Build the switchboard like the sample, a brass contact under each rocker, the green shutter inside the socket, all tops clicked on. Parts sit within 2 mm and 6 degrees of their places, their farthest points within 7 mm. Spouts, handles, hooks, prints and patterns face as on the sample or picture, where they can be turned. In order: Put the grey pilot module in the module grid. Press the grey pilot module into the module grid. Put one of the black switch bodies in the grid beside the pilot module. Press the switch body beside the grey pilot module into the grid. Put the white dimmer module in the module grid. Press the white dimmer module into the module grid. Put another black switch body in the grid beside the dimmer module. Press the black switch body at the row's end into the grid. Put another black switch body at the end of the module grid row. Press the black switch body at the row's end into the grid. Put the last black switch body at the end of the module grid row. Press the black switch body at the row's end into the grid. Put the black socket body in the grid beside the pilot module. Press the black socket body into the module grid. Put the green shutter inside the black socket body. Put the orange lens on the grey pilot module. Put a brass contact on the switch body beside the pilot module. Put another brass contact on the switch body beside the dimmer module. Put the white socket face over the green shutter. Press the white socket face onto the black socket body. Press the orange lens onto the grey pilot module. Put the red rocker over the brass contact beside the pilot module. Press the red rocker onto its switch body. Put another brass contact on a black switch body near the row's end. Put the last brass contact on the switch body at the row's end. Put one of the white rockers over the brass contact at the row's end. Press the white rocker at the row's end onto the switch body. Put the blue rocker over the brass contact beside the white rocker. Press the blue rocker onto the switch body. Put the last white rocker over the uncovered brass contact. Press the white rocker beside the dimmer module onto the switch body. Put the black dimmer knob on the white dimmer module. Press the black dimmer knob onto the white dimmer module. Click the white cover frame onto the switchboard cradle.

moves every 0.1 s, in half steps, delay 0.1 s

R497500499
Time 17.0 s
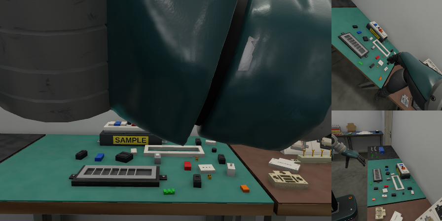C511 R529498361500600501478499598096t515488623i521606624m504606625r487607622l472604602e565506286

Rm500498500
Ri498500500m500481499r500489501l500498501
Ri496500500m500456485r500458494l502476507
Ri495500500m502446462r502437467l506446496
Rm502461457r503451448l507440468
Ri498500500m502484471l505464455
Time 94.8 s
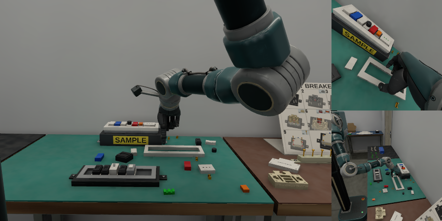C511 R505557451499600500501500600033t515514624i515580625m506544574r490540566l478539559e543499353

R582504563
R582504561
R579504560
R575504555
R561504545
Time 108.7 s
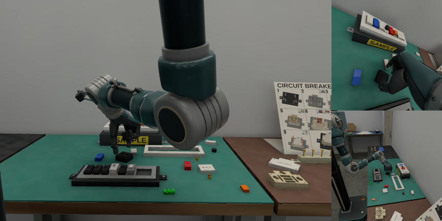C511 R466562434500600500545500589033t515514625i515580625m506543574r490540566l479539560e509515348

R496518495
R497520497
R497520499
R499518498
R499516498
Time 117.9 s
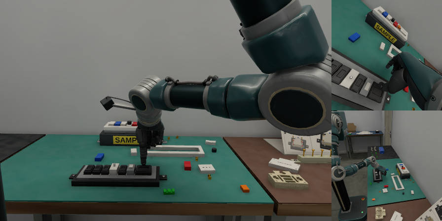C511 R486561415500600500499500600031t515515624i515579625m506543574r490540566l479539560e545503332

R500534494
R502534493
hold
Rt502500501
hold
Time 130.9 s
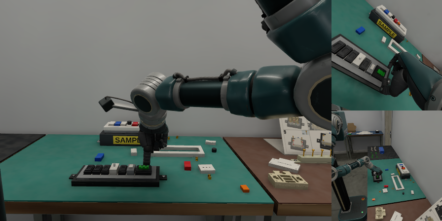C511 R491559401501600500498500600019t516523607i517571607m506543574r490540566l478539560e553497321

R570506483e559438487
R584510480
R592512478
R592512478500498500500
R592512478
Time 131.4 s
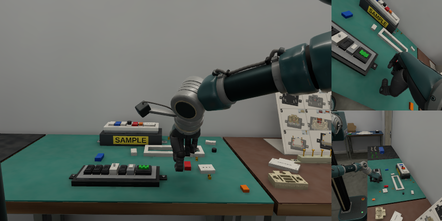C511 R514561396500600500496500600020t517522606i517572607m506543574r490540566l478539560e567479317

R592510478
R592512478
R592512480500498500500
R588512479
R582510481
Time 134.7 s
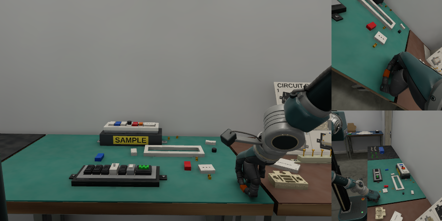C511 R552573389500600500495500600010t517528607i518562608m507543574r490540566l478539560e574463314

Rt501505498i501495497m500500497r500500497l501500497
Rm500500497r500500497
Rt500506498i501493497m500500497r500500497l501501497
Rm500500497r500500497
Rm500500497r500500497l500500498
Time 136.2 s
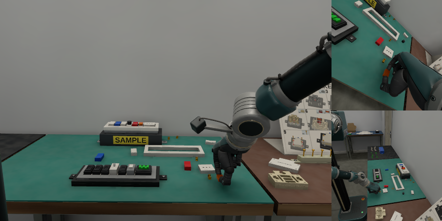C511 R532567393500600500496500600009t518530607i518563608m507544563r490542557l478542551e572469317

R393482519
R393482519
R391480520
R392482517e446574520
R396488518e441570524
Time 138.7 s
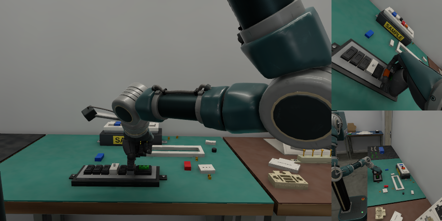C511 R479565403500600500498500600010t518529607i518564609m507545563r490542556l478542551e542505325

R498496501t500497500i500502500
R497492499t500497500i500503500
R499486496t499495500i499505500m500499504r500500503l500499503
R498480494t499497500m500500506r500499504
R499480492t499499500m500500506r500497504l501498506
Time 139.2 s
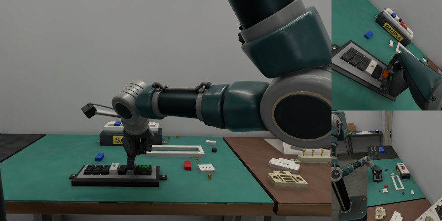C511 R479562403500600500498500600018t517523607i517569608m507544567r490542559l478541553e543504325

R499484490m500500506r500499505l500499504
R497490492m500499505r500499505l500500503
Rr500500504l500500502
hold
Rm500500501l501500501
R498498501t500497500i500503500r500500501l501500501
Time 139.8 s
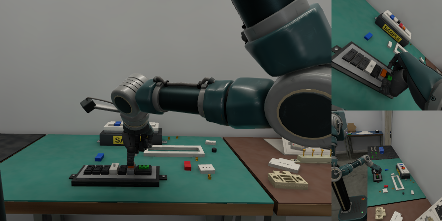C511 R479560402500600500498500600018t517524607i517570608m507544574r490540565l478540558e544504324

R501490504t498492500i499508499
R504480513t497487507i498513507
R513478532t499488511i499510511
R519480551
R529484573498502501500t499497504i500503504
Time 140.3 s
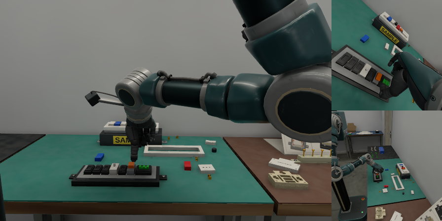C511 R482556408501600500498500600040t515509617i515584618m507544574r490540566l479540559e545503329

R534490588t500499501e508488561
R538492595t500499501i500502501e506486563
R540494594499502498500e501486561
R540494594497502499500
R538494595
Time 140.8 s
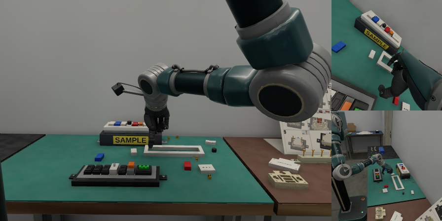C511 R492554433500600498500502600042t515507619i515587620m507544574r490540566l479540559e545500346

R539492597500502500500
R538494595500502500500
R538498595500502500500
R538504595
R537512593500502500500
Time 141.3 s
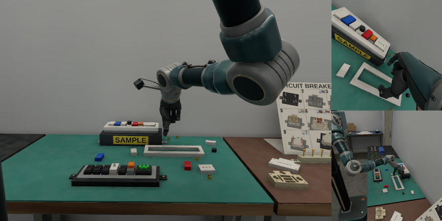C511 R503554460500600496501504600043t515507619i515587620m507544574r490540566l479540559e540496363

R537520591
R538522588499502498500
R534522583
R527520569
R522520552500502500500
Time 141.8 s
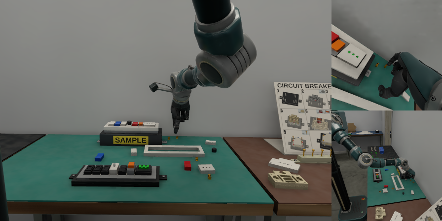C511 R513560483500600494502506600043t515507619i515587620m507544574r490540566l479540559e527490382

R515518531
R508514516
hold
R497500499
hold
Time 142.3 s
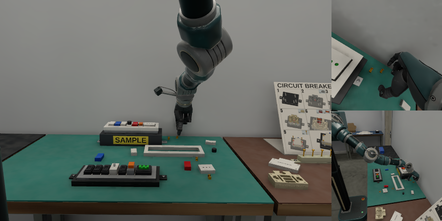C511 R515563488499600494503506600043t515507619i515587620m507544574r490540566l479540559e520486388

hold
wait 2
R498496494
hold
R498496494
hold
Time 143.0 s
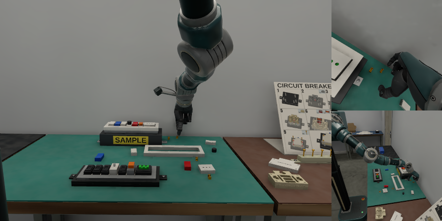C511 R515563488499600494503506600043t515507619i515587620m507544574r490540566l479540559e520486388

hold
hold
R492494494499508498500
R487492494499516498500
R487496492500524500500
R489502493500528500500
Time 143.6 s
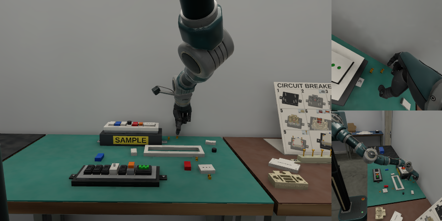C511 R514562487500600494511506599043t515507619i515587620m507544574r490540566l479540559e520487387

R492502496500520500500
hold
hold
hold
R499510496
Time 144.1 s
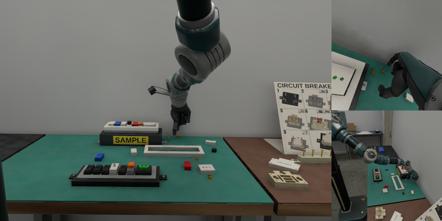C511 R513563487499600494522506597043t515507619i515587620m507544574r490540566l479540559e519488387

R499520496
R497522497
R499516498
R499514496
R499512496
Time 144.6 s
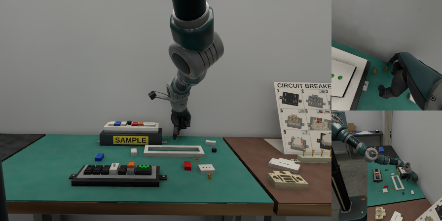C511 R513568487499600494522506597043t515507619i515587620m507544574r490540566l479540559e515487389

hold
hold
hold
R498500494
R496502495
R496502495
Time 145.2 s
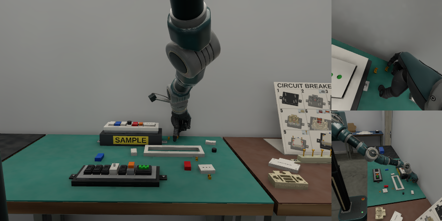C511 R513570487499600494522506597042t515507619i515586620m507544574r490540566l479540559e514487390

hold
hold
R498498494
R497494492
R496494489
R495494485500498500500
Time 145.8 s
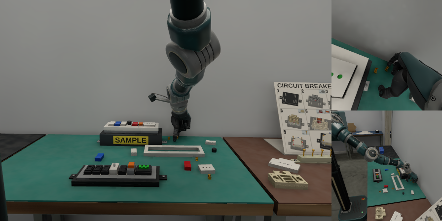C511 R513569487499600494522506597043t515507619i515587620m507544574r490540566l479540559e515488388

R495496479
R495496479
hold
R496498495
hold
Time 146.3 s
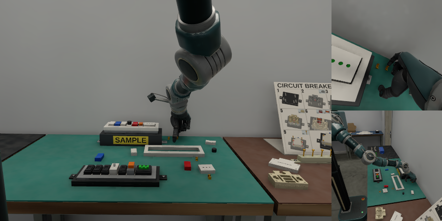C511 R513569483499600494521506598043t515507619i515587620m507544574r490540566l479540559e519491384

hold
R497496491e508498499
R495496485
R497498480
R496498480
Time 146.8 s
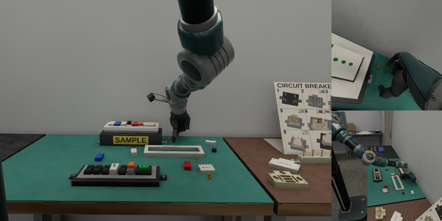C511 R512569482499600494521506598043t515507619i515587620m507544574r490540566l479540559e522492382

R497496491
R498492501
R499482503
R497478499t500502497i500497496
R500486500502500499500t501509488i501492488
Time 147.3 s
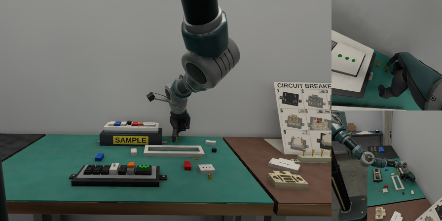C511 R512567481499600494521506598042t515507618i515586619m507544574r490540566l479540559e524492381

R501496504t501512489i501489489
R504504507504498499500t501510492i501489493
R503508509506496498500t501508497i501490498
R503508508506496498500t501503499i501495500
R503506508506496498500i500497500
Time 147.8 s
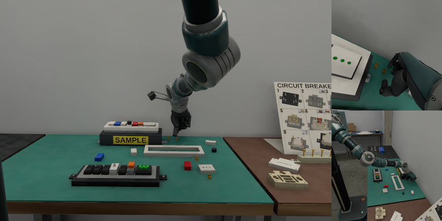C511 R513567483500600497520503598019t516522606i517570607m507544574r490540566l479540559e522491382

R504504505t500501500
R501502502504498501500i500499500
Rt499500500i500499500
R499500498500500500500t500503499i500496499m500500499r500500499l500500499
R499498498t501500500i500499500m499500500r500501500l500499501
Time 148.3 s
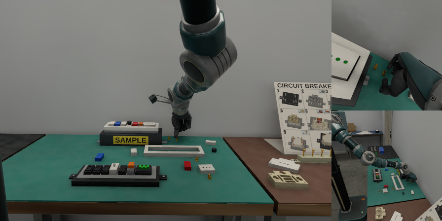C511 R514569485500600500518500598017t516524606i517568607m507544574r490540566l479540559e521491383

Rt501503500i501498500r500500499l500499500
Rt501501501i500502501m500500501r500500501l500500501
R499506503500496500500t500501500
R501514508500492500500
R500516506502494499500
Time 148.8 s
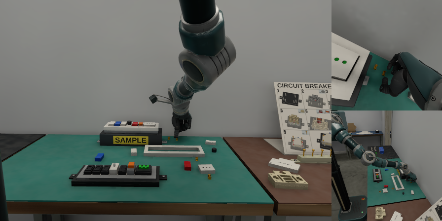C511 R514570485500600500516500599014t517526606i518567608m506544574r490540566l479539560e519490385

R500514500
R499512496
R499510496
hold
hold
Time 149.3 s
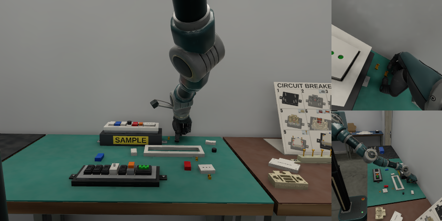C511 R515574487500600501514499599014t517526606i518567607m506544574r490540567l479539560e515489388

hold
R498496494
R496492495t500502500i500498500
Rt500505500i500495500
hold
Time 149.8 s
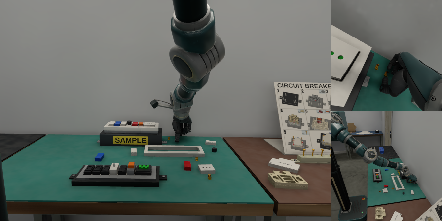C511 R515573486500600500514500599011t517528606i518565608m506544574r490540567l479539560e516489387

Ri500495500
Rt500502500i500495500
Rt500502500i500495500
Rt500502500i500495500
Rt500499499i500499499r500500499
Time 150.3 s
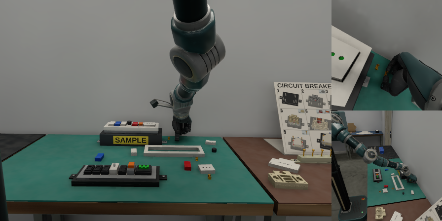C511 R514573486500600500514500599004t517532606i518559608m506544574r490540567l479539560e516489387

Rt501502499i501498498m500500498r500500498l500500498
Ri501497498m500500497r500500497l501500497
Rt501504499m500500497r500500497
Rt500503499i500496499m500500497r500500497l501501497
Rm500500497r500500497
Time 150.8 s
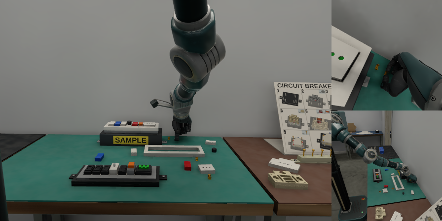C511 R515573486500600500514500599003t518533606i518559608m506544571r490540563l479540556e516489387

Rm500500497r500500497l500500498
Ri501495498m500500497r500500497l500500498
R498496494
R497488491m500500497r500501498l500501498
R492476484500498500500
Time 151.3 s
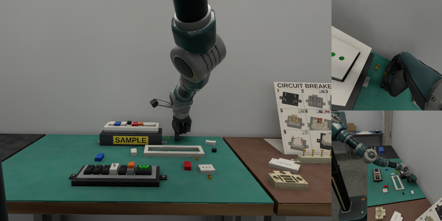C511 R514572486500600500514500599003t518533607i518559608m506544566r490540559l479540553e518490386

R483468468
R475464449500496500500m500501499r499501499
R466460429e562522439
R458456417498496501500
R451458411498496501500
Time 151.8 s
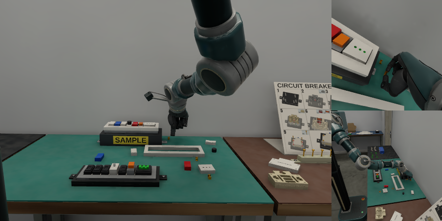C511 R508562472500600501511499599004t518533607i518559609m506545564r490542558l478541552e533496370

R451460409498496501500
R452472406500494500500
R451486405
R449498403498496501500
R449504403498496501500e516510448
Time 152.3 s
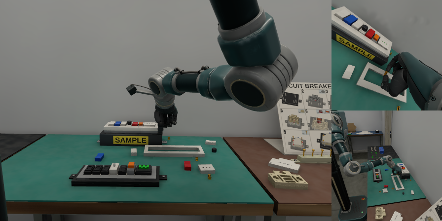C511 R495556447500600501508499600004t518533607i518559609m506545564r490542558l478541552e541500354

R451506403498494501500
R451508403
R450508401500496500500
R451506403500496500500
R452508406500496500500
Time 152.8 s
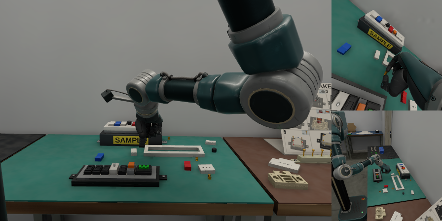C511 R482558421500600501504499600004t518533607i518559609m506545564r490542558l478541552e542504339

R454510412498496501500e498510456
R463512428498496501500
R473516446500496500500
R480518465500496500500
R488516477
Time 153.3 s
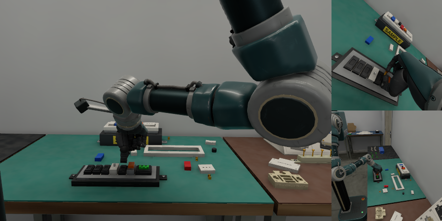C511 R473562404500600501500499600004t518533607i518559609m506545564r490542558l478541552e540506329

R494508489
hold
R497500499
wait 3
R498500501
R499502503
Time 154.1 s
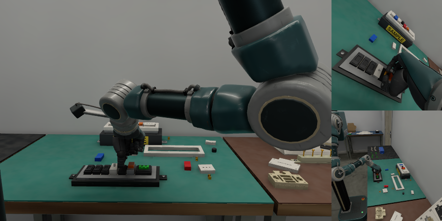C511 R473563403500600500500500600004t518533607i518559609m506545564r490542558l478541552e540507328

hold
Rt499502499i501495497r500501500
hold
hold
R499504498
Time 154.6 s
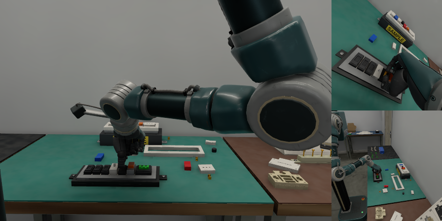C511 R473564403500600500500500600004t518533607i518559608m506545564r490542558l478541552e540507328

R499508498
R499508498
R497508499
R497506499
R499504498
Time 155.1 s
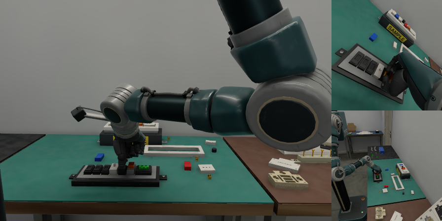C511 R473566403500600500500500600004t518533607i518559608m506545564r490542558l478541552e539507328

R499502498
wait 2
Rt499501499i500497499
R499500498t500500501i500499500
Rt500499500i500501500
R499498498t500498500i500502500
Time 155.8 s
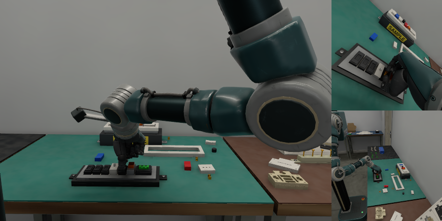C511 R473566403500600500500500600005t518532607i518559608m506545564r490542558l478541552e539507328

R497496499t500497500i500503500
R497494499t500497500i500503500
R497486497t500496500i499506500m500499504r500499502l500499502
R498480494t500498499m500500506r500498504l500499504
R497480492m500500506r500498504l500499503
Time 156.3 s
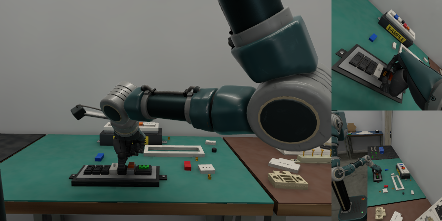C511 R473563402500600500500500600012t518527607i517566608m506544568r490541560l478540554e540506328

R497482492m500500505r500498503
R500490494i500500499m500499504r500499503l500500502
hold
Rr500500502
Rl501500502
R497498499r500501501
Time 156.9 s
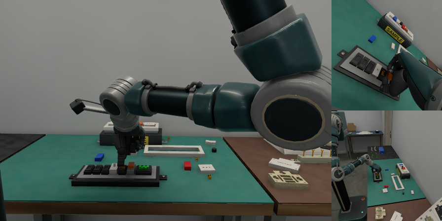C511 R473561401500600500500500600012t518527606i517566607m506543574r490539565l478540558e541506327

R499490504r500501501
R503480516
R512478536l500499501
R520482554e511488540
R527484575e511486551
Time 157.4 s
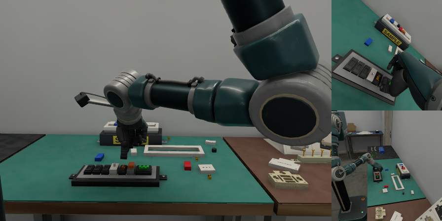C511 R476557409500600500500500600012t518527606i517566607m506543574r490540566l478539560e542505333

R532484590500502500500e506486557
R535484598
R536482600
R537482599502502499500
R537482599
